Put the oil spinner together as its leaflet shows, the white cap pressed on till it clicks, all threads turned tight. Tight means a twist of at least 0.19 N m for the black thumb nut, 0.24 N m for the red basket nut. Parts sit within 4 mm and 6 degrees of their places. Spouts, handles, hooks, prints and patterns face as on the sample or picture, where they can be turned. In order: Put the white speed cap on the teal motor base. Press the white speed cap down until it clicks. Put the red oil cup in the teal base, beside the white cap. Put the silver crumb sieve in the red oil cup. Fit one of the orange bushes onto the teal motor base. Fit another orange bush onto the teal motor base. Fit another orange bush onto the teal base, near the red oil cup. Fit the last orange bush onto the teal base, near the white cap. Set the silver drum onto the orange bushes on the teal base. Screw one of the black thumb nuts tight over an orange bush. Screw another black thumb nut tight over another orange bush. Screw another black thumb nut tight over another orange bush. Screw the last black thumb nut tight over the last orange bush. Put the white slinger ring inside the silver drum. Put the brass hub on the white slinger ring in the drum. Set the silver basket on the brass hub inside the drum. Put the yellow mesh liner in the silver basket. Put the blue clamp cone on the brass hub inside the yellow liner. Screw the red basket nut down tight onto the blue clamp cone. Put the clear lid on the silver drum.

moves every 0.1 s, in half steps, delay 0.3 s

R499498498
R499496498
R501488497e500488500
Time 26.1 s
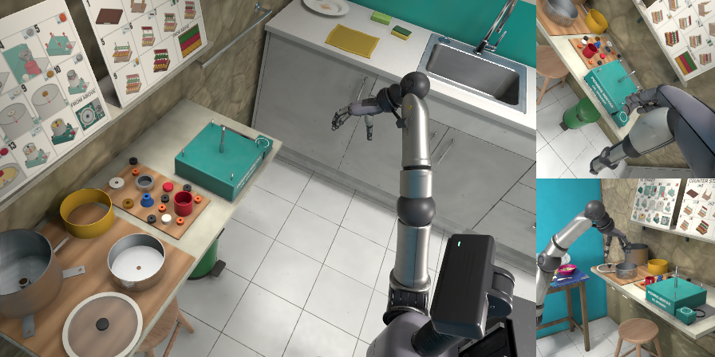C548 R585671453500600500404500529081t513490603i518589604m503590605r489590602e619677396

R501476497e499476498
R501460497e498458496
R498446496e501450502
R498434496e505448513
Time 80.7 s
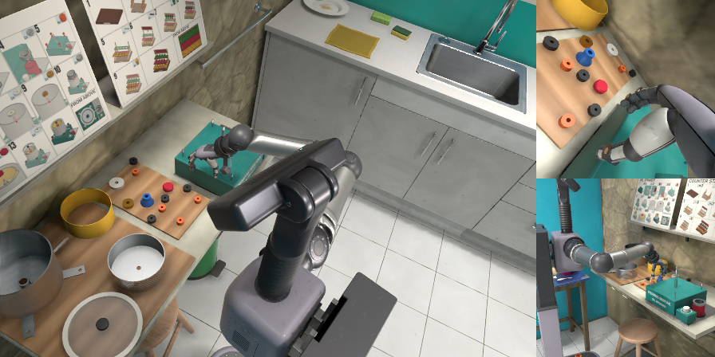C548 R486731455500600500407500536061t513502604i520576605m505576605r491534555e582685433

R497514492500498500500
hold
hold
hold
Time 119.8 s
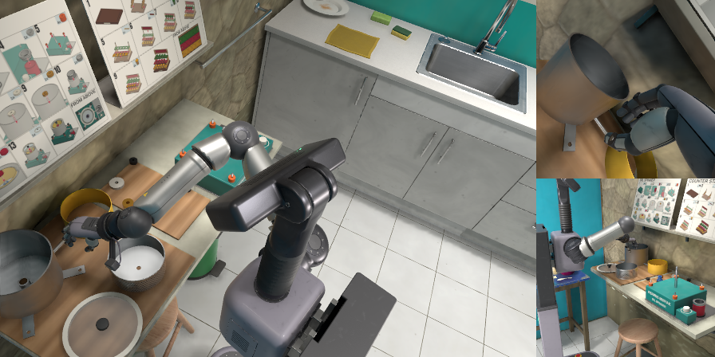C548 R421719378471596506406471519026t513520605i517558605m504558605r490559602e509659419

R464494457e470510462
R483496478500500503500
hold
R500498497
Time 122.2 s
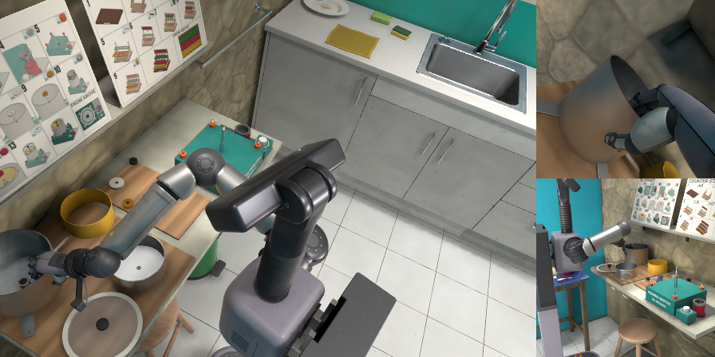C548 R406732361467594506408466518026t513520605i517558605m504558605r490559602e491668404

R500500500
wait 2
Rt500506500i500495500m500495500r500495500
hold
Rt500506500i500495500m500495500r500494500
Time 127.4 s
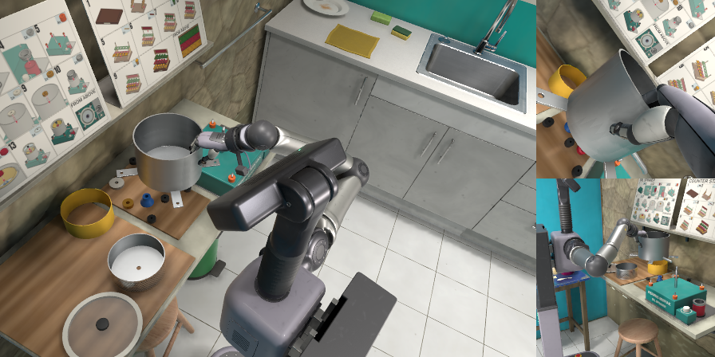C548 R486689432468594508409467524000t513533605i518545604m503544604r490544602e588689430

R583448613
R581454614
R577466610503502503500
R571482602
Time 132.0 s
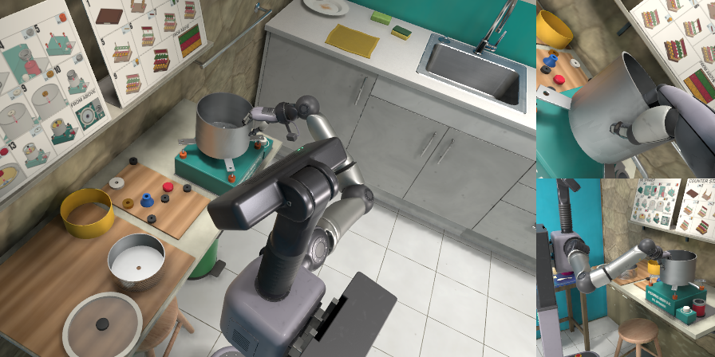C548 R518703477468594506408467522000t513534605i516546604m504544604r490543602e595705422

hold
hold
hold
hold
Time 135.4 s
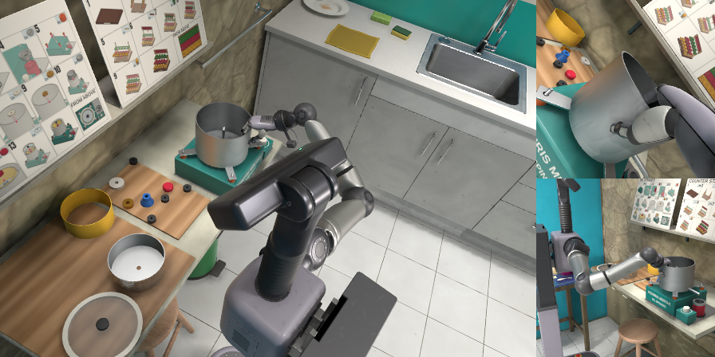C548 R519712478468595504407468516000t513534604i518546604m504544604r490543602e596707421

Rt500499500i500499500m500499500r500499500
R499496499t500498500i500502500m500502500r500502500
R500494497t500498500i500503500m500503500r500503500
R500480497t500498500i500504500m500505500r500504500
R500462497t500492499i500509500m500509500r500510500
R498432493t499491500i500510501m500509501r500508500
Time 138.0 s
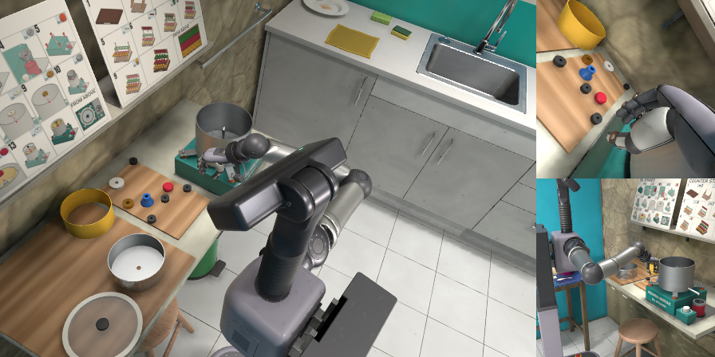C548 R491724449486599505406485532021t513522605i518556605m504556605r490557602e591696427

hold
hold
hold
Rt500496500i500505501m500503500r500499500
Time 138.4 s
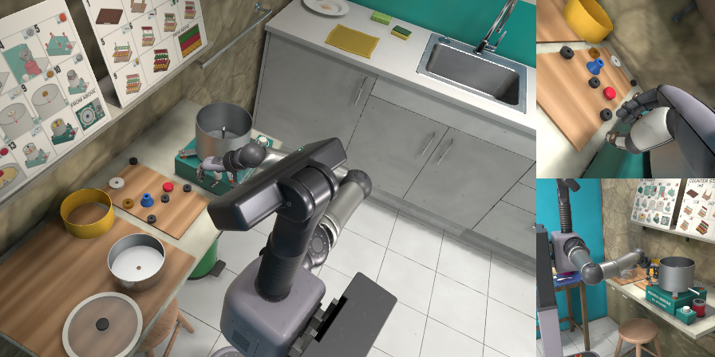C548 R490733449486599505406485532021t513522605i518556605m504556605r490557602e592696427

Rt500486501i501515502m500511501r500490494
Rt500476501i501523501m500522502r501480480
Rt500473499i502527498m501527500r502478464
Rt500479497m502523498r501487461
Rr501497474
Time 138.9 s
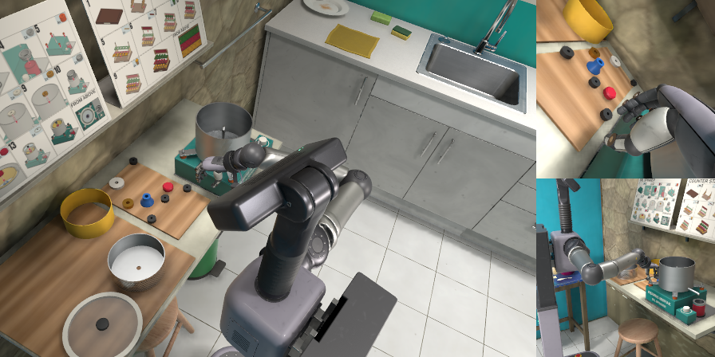C548 R490733449486599505406485532037t513515605i518566607m504563606r490551599e592696427

Rm501506499r501500491
Rm500502500r500501497
R497500500t500508501i500496501m500495500
R483510506t500516501i500488501m500488500
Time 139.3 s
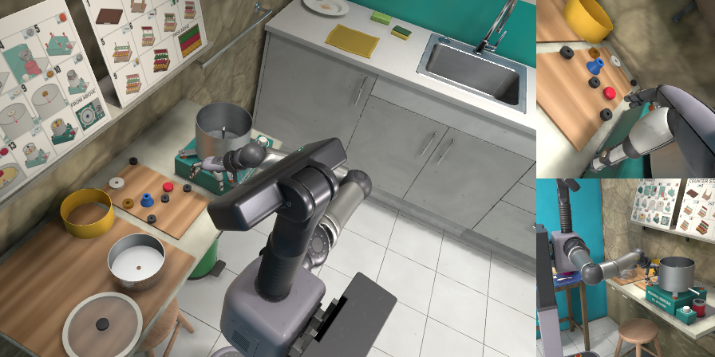C548 R490733449486599505406485532081t513490604i520588605m506589605r491533557e592696427

R465520516t500515501i500487501m500488500r500500499
R441538529t500512500i500489500m500488500
R423548537t500506500i500490499m500488500
R423550537t500507500i500490500m500489500
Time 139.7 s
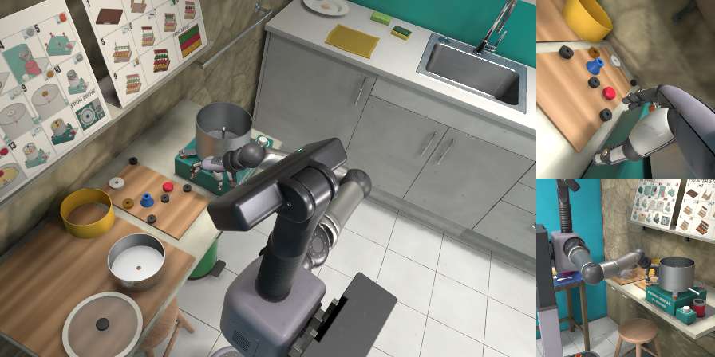C548 R489733450486599505406485532068t513500605i520580606m506582605r491534556e591695427

R433542530t500507500i500500499m500499500
R458528518t500514499i500498500m500497499r500500498
Rt500501500i500498500m500498500r501500500
R493504502t500507499i500492500m500492499r500500499
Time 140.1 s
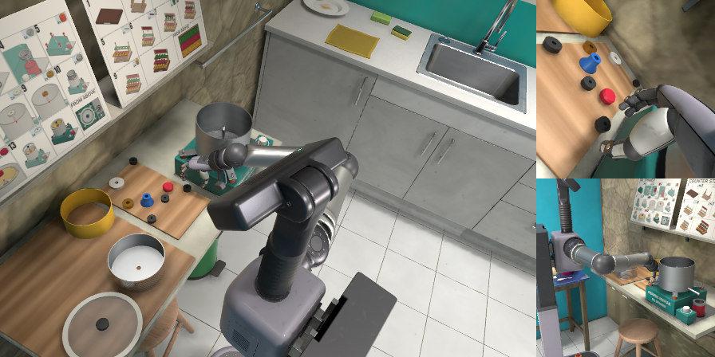C548 R478740455486599505406486532045t513510605i520568605m505568605r491534555e580687434

Rt500495500i500498500m500498500r500500501
hold
hold
R499514499498500493500t500504500i500495500m500496500
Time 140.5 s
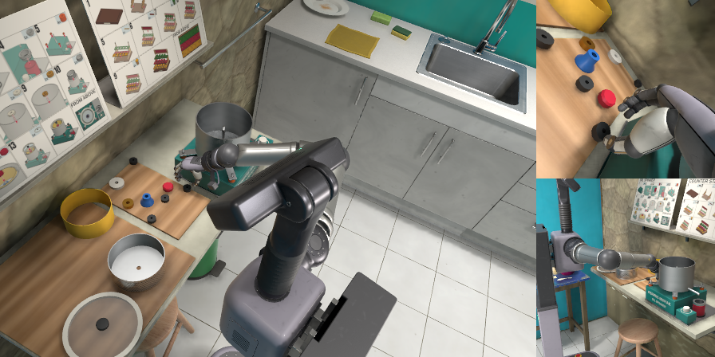C548 R474743457486599505406485532034t513517604i520564605m505564605r492534555e574683437

R497530497495500485500t500504500i500495500
R496544499493500479500t500504500i500495500
R494546500492500476500t500504500i500495500m500496500
R496536499i500495500m500496500
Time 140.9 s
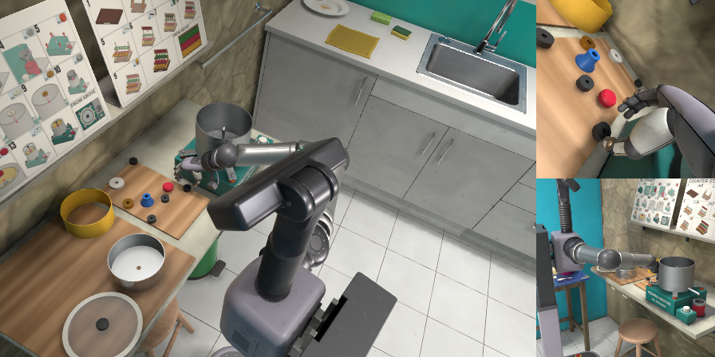C548 R474744457487599504406487532035t513515604i520563605m505563605r492534555e573683437

R499520499497500489500t500504500i500495500
Rt500504500i500495500m500496500
Rt500504500i500495500m500496500
Rt500499500i499500500m500496501
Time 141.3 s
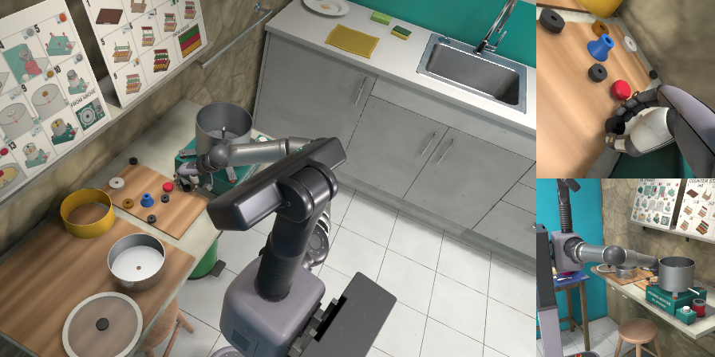C548 R474751457499600501405498532025t513520604i520557605m505558605r492534555e566681439

Ri500501500m500498501
Rt500505499i500497499m500500499
Rt501509499i500495499m500500499r500500498
Rt500506499i500496499
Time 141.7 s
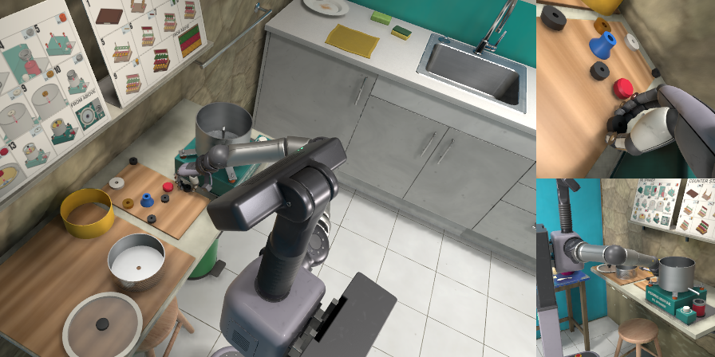C548 R474751457500600500405500532022t513520605i520555606m505554605r492534555e565680439

Rr500500497
R504490496500502500500i499496499m500498499
R515474490500504500500t501505499r500500498
R534450482500506500500r500501498
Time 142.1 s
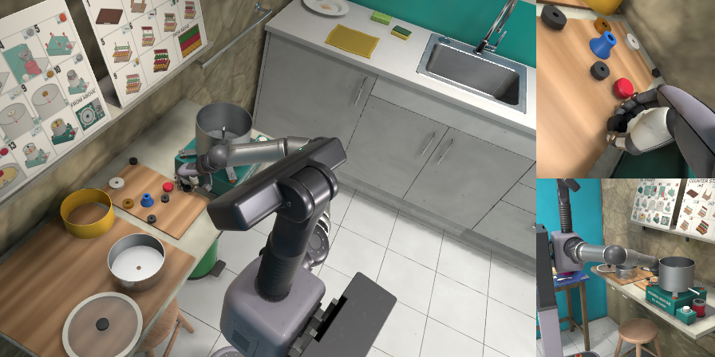C548 R474751457500600500405500532021t512522604i520554606m505555605r492534554e565680439

R553424474500510500500m500499500
R571406466500514500500
R584396462500516500500
R594394463500518500500t501506499m500498499r500500499
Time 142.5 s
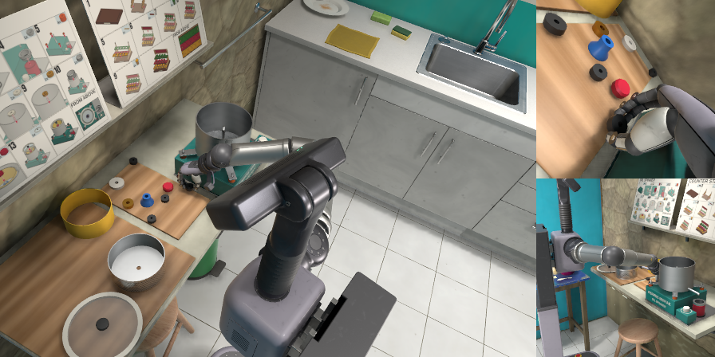C548 R476749456500600500406500534020t512522604i520554605m505555605r492534551e568681438

R600396466500520500500t501507499i499495499
R606400471500524500500t501508498r500501498
R611404477499526499500
R616406489500530497500
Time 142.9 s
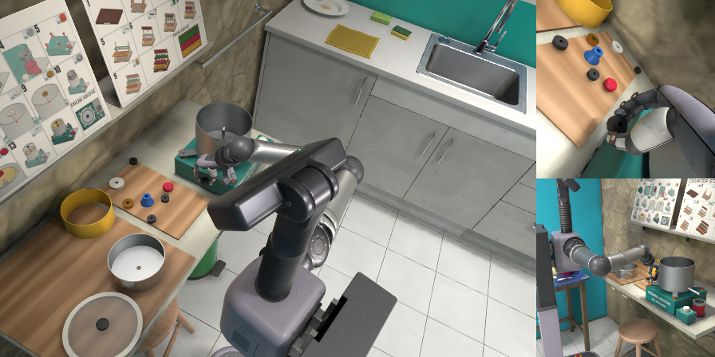C548 R490731451499600500409499542020t512522604i520554605m506554605r492535550e584688432

R617410505500534497500
R614416526500538497500
R606422552499540499500
R591428579499540499500
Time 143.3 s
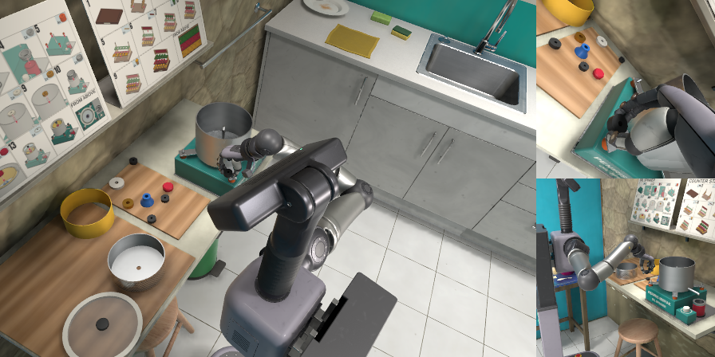C548 R508716448499600500416499555020t512522604i520555606m506555605r492536549e594702424

R574434602499540499500
R552442619499538499500
R534452632501536499500
R518468634501534499500
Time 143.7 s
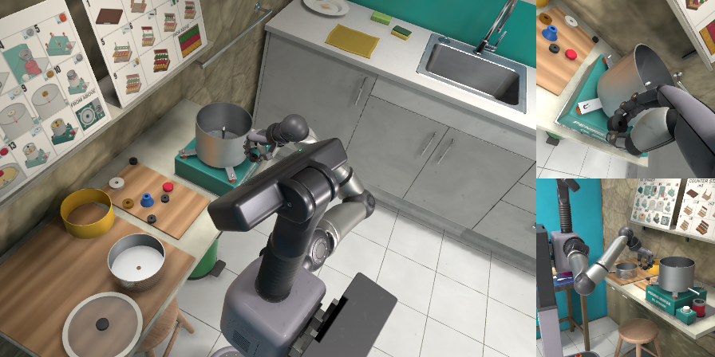C548 R524704456499600500430499571020t512522604i520555606m506555605r492536549e596707420

R507488631501530499500
R499514619501524499500
R493542602501518499500
R492570581503514500500
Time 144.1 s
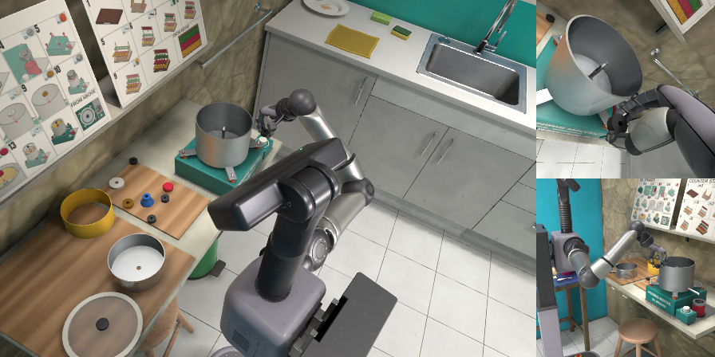C548 R530698474499600499443500582020t512522604i520555606m506555605r492536549e594699424

R491596558503510500500
R494604538
R498596520
R499570507500502500500
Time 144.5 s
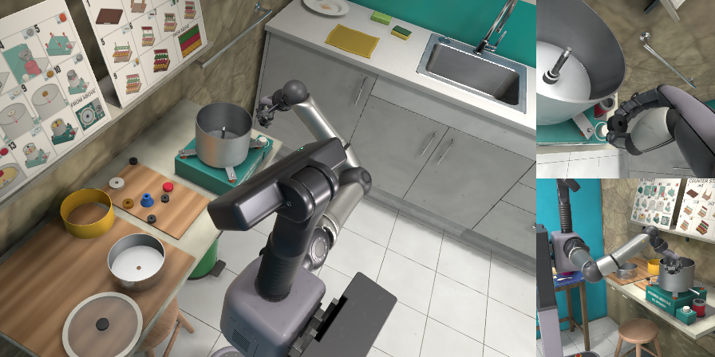C548 R529702491500600499453501588020t513522604i520555606m506555605r492536549e591693428

R499540501t501504500m500499500
Rr500499501
hold
Rt501506499
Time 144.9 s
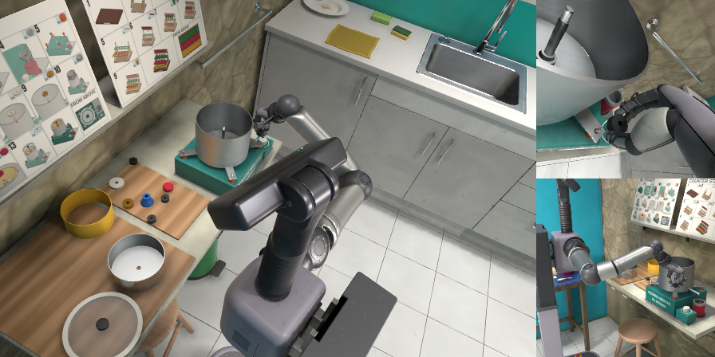C548 R529718496500600500456500590020t513522604i520555606m506555605r492536549e592696426

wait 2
R499502499
R499508499
R499520499
R499530499
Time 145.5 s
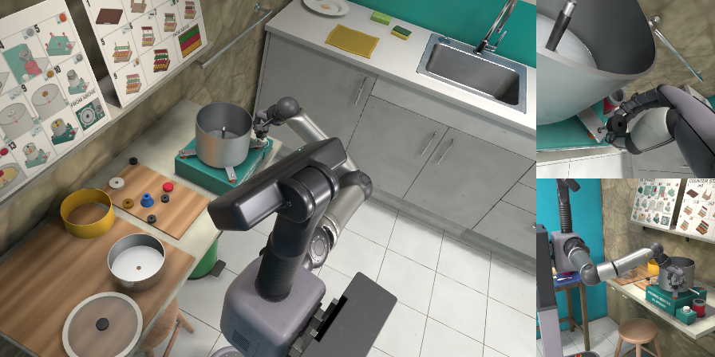C548 R529720496500600500456500590020t513521605i520554606m506555605r492535549e592696426

R499534499
R499532499
R500522497
hold
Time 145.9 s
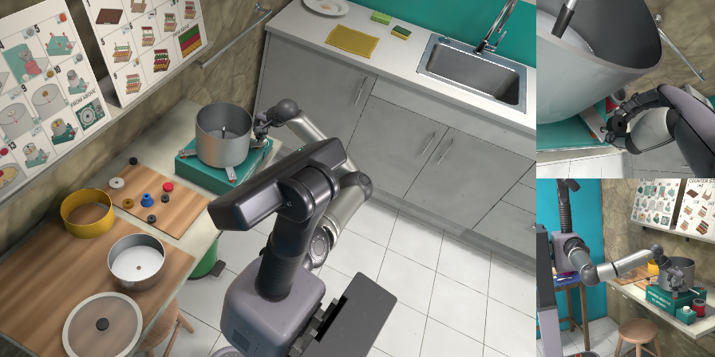C548 R529722496500600500456500590020t513521605i520554606m506555605r492535549e593697426

hold
hold
Rt501503500i500498500
Rt500499500i500499500m500499500
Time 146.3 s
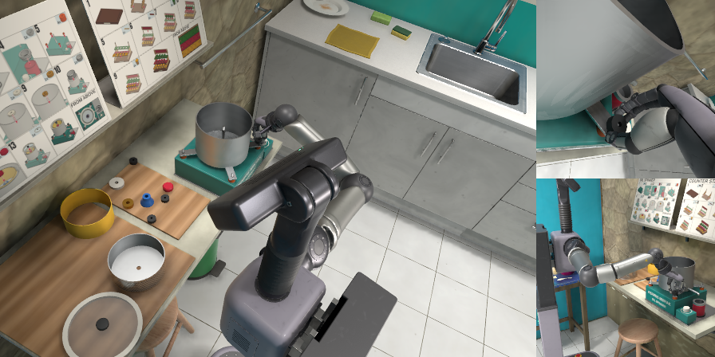C548 R529726496500600500456500590020t513521605i520554606m506555605r492535549e593698425

Rt500498500i500501500m500502500
Rt500497500i500503500m500503500
Rt500497500m500504500
Rt500499500m500502500
R497498497i500503499m500501500r500499503
Rt500501499i500502499r500499504
R490498487r500499504
R477498469t500501500r500500503
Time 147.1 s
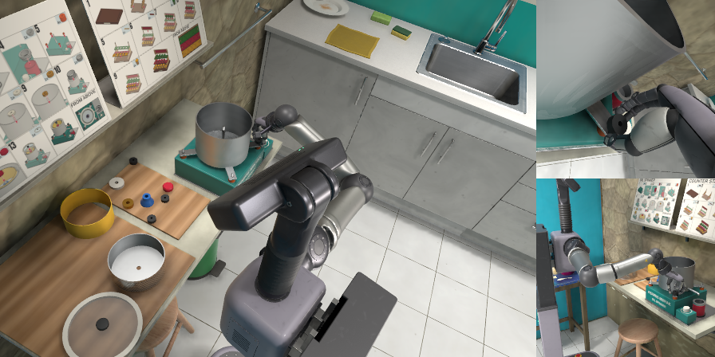C548 R529727496500600500456500590027t512518605i520557606m506558605r492535549e593698425

R494498472r500500502
R534498497i500499500
R554498527
R539498549
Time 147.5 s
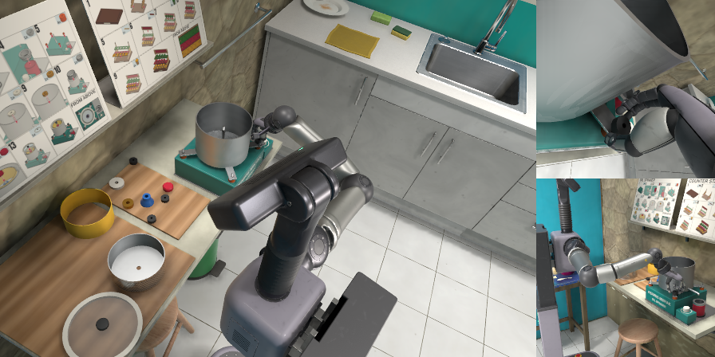C548 R528727495500600500456500590028t513519604i520559605m506559605r492534554e593698425

R495498540m499494499
R442498508i499497500m500499500
R429498470
R454498444
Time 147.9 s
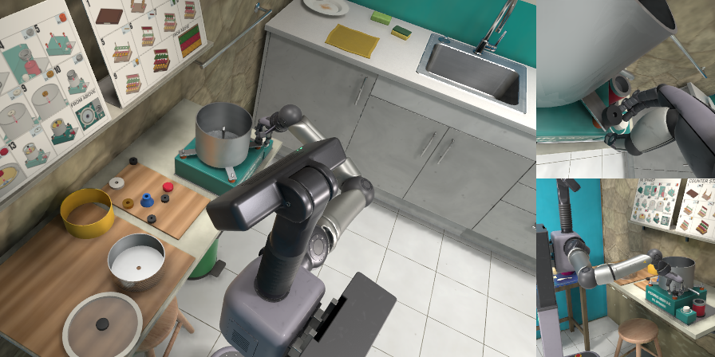C548 R533726498500600499456500590027t513519605i521560605m506559605r492534555e594700424

R502498455t507507500m500501500
R558500492
R571498527t501502500
R548500551
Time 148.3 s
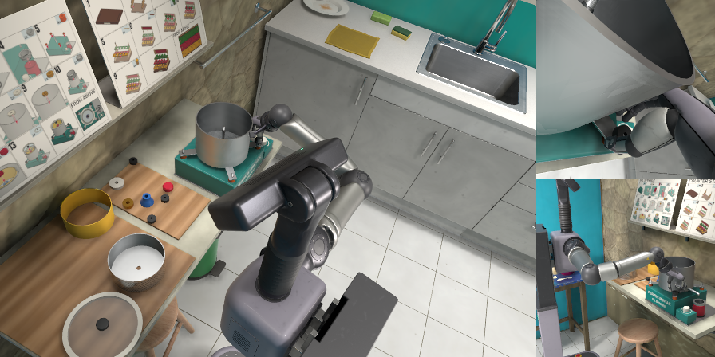C548 R524726494500600500456500590028t511518605i520558606m506558605r492534555e592696427

R498500540m499495499
R441498507t500499500m500499500
R427498472
R452498446
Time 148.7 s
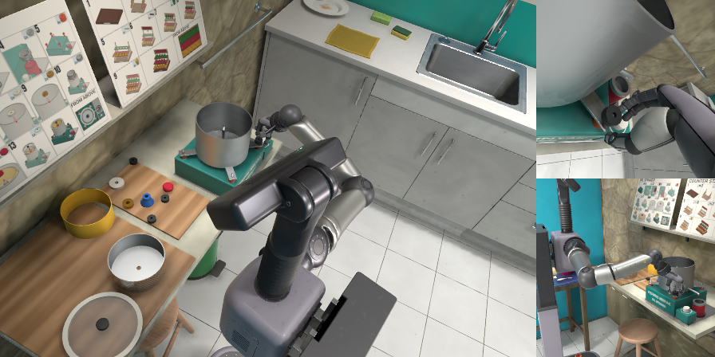C548 R533726498500600499456500590027t513520605i520560606m506559605r492534555e594700424

R502498455t507506499
R558500489t503505499
R571498527t500502500
R548500551m499497499
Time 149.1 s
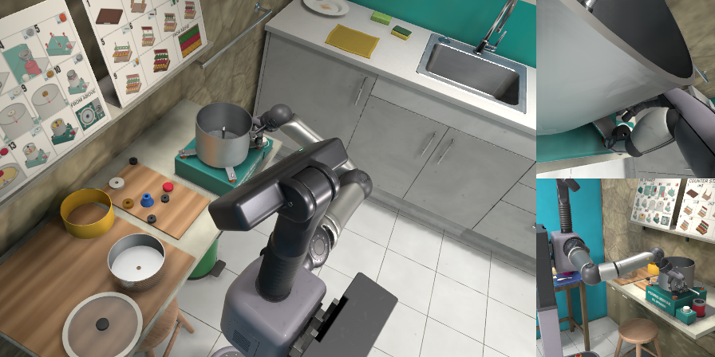C548 R525726496500600500456500590030t511516605i520559606m506559605r492534555e592696427

R497500541m499495499
R441498507m499499500
R427498469
R454498444
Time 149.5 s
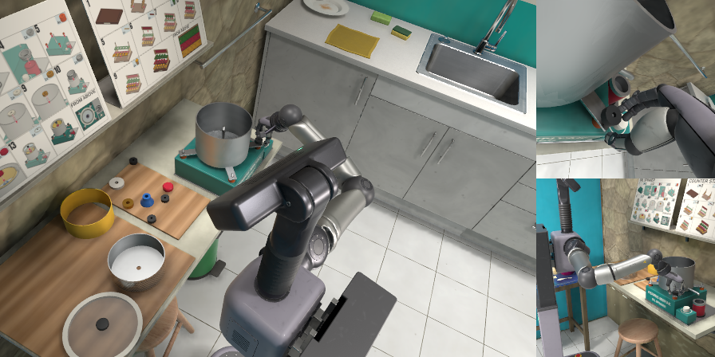C548 R533726498500600499456500590027t513520605i520560606m506559605r492534555e594700424

R502498455t508506500
R556500490t504504499
R571498527t501501500
R548500551
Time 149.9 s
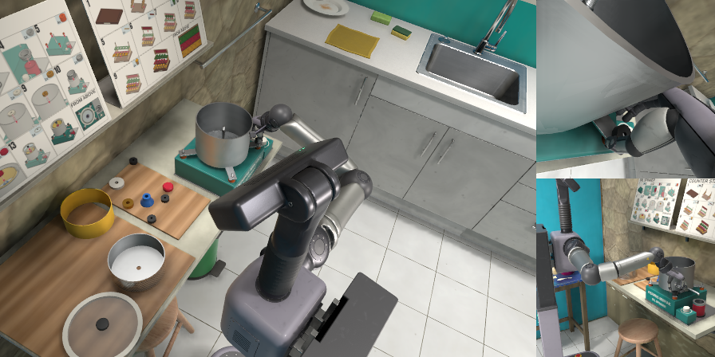C548 R525726494500600500456500590028t511518605i520559606m505559605r492534555e592696427

R497500541m500495499
R441498507m500499499
R429498470
R454498444
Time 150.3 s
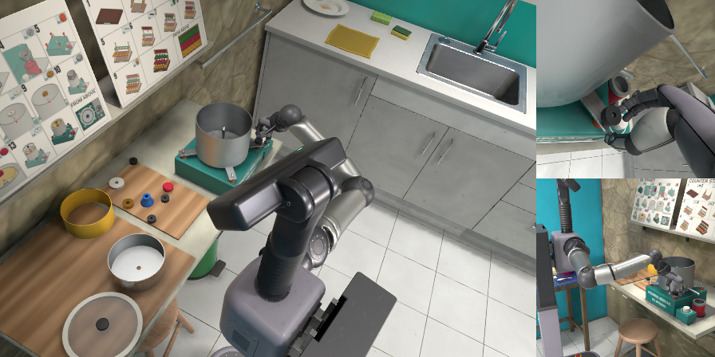C548 R533726498500600499456500590027t513520605i520560606m505559606r492534555e594700424

R502498455
R556500490t503504499e528544471
R571500527e515534481
R548502551
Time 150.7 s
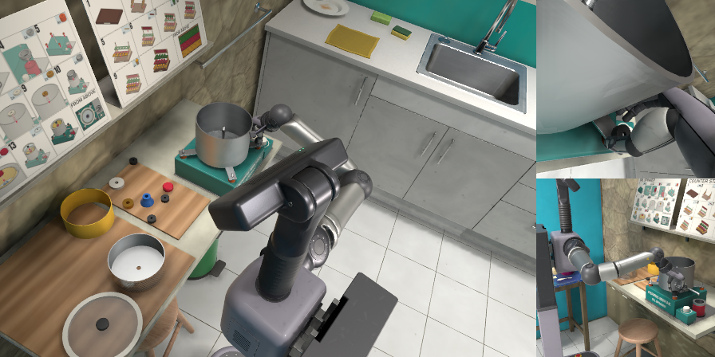C548 R525726494500600500456500590028t511518605i520559606m505559605r492534555e592696427

R497500541m500496500
R441498507t500499500
R433496480
R473498474
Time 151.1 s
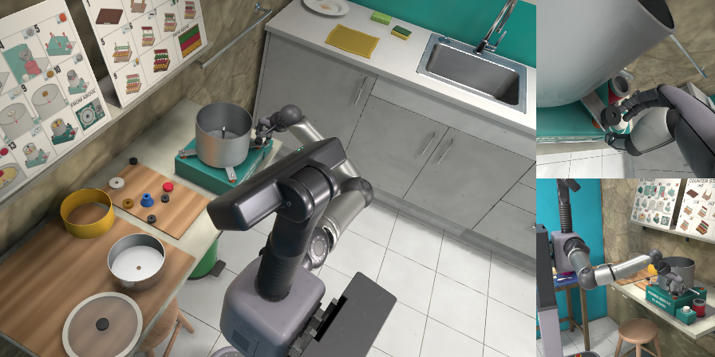C548 R532726497500600500456500590027t513521604i520561606m505560605r492534555e594701424

R507498481t507506500
R521500493t505508500
Rt503506500
hold
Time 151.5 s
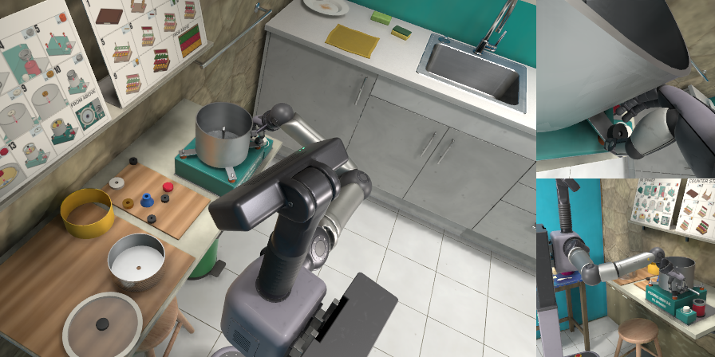C548 R526726497500600500456500590032t509514605i520559606m505558605r492534555e591696427

hold
Rt499502500
Rt499501500
hold
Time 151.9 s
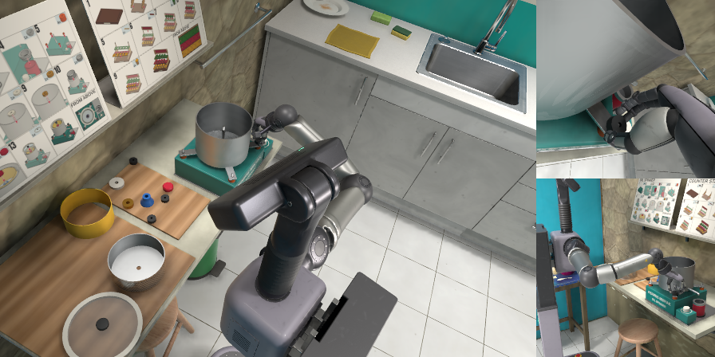C548 R529726496500600500456500590025t515521605i520559606m505558605r492534555e593699425

R491500489t499501500
R478500471t498500499
R494502472
R534500497t499499500
R553500526t500498500
R539500549m500495498
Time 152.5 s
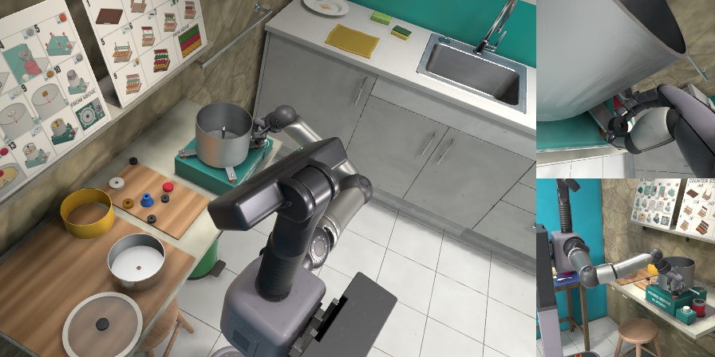C548 R528726495500600500456500590025t513522605i520559606m505559606r492534555e593699425

R495500540t500499500m500495498
R444498507i499497499m500499499
R429498470
R454498444m500501501
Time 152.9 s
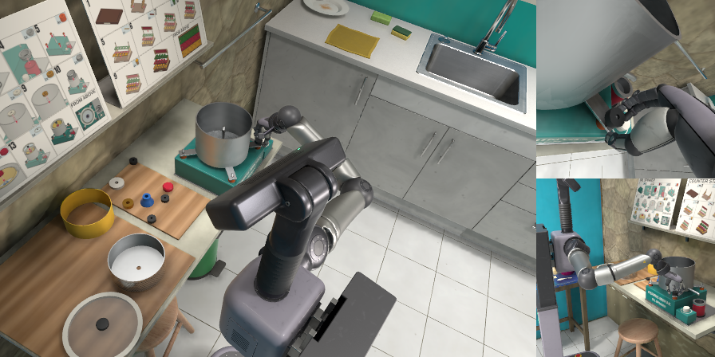C548 R532727497500600500456500590028t513520604i521561606m505559605r492534555e594701424

R502498455t507506500
R556500490
R571500527t501501500
R548502551
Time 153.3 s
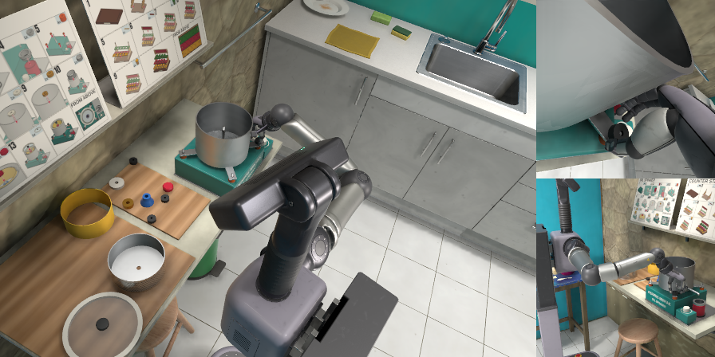C548 R525727496500600500456500590029t510516605i520558605m505558605r492534555e592696427

R498502540m499495499
R441498507m500499499
R427496472
R452496446t501501500
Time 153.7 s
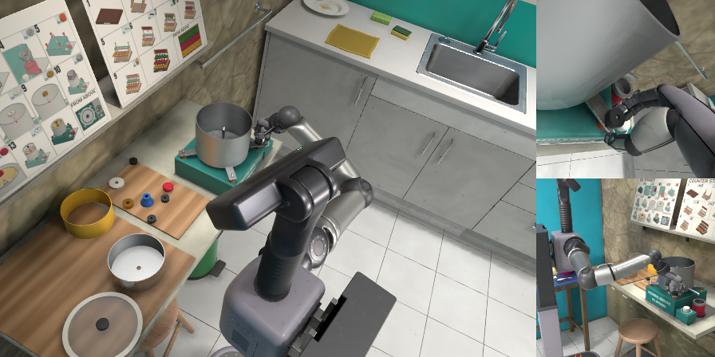C548 R532727497500600500456500590028t513520604i520561605m506560606r492534555e594701424

R503498456t506507500
R558500489
R571500527t501501500
R546500550m499497500
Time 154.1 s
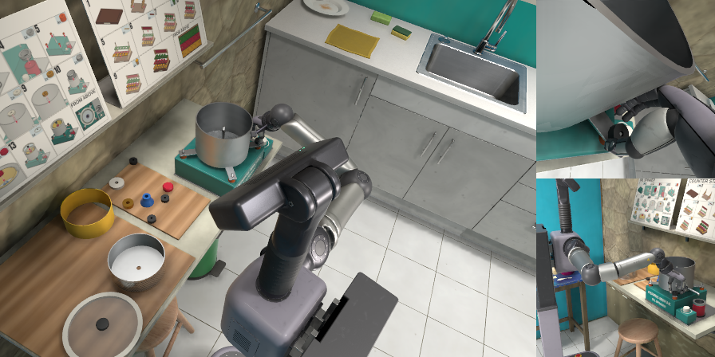C548 R525727496500600500456500590030t511516605i520558605m506559605r492534555e591696427

R498500540m499495500
R441498507m500499500
R429498470
R452498446t501501500
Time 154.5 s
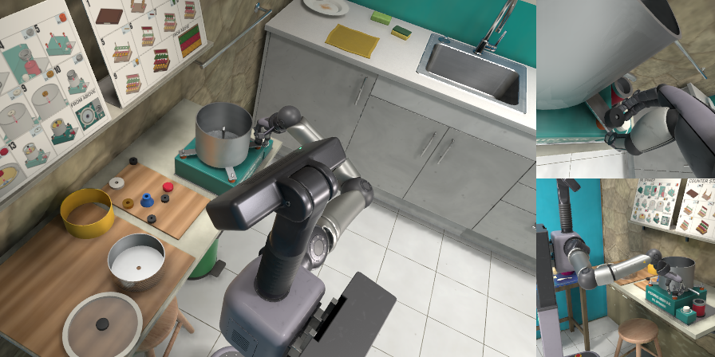C548 R532727497500600500456500590028t513520605i520561605m506560605r492534555e594700424

R502498455
R556500490
R571498527
R546500550
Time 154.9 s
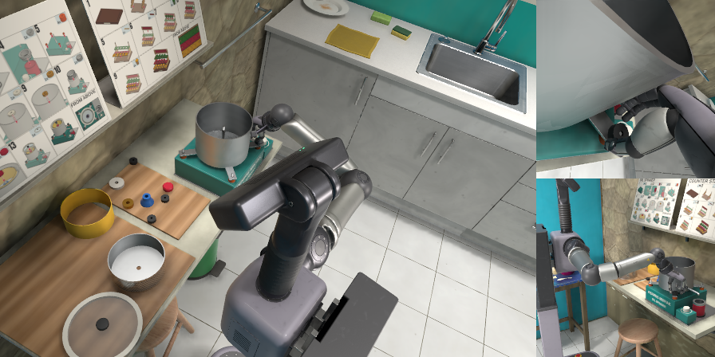C548 R525727496500600500456500590030t511516605i520558605m506559605r492534555e592696427

R498500540m499495499
R441498507m499499500
R429498470
R452498446
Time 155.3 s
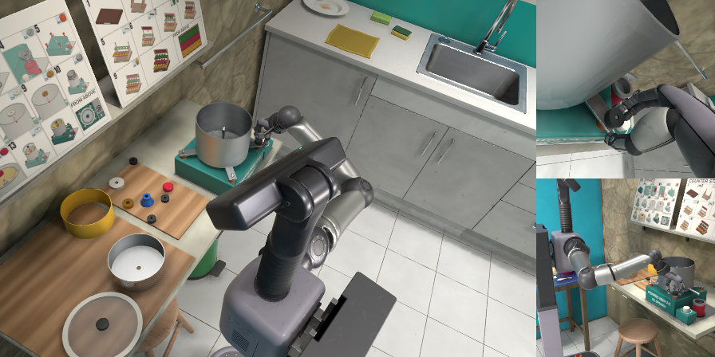C548 R532727497500600500456500590028t513520605i520561605m506560605r492534555e594700424

R502498455t507506500
R556500490
R571498527t501501500
R548500551
